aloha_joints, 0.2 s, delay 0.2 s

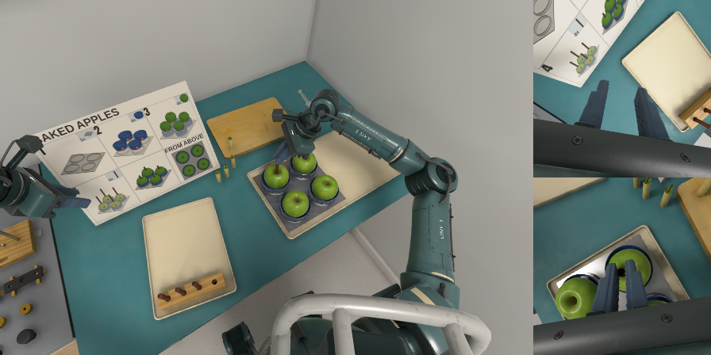R joints 96 43 -79 82 -69 83 -39, 539 -156 154, 8 48 -88, 99 -17 -1, 10. L joints 120 51 -98 66 -65 94 -37, 550 331 249, 21 -31 -93, -84 -55 0, 32. Torso joints 250. Base. Camera 161 54 774, 46 -21 -86, -39 -92 2
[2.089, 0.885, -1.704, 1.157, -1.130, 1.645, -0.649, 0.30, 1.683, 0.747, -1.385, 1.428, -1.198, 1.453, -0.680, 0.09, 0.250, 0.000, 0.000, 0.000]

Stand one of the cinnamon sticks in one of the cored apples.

[2.089, 0.886, -1.704, 1.157, -1.130, 1.645, -0.649, 0.30, 1.605, 0.771, -1.404, 1.472, -1.238, 1.376, -0.698, 0.06, 0.250, 0.000, 0.000, 0.000]
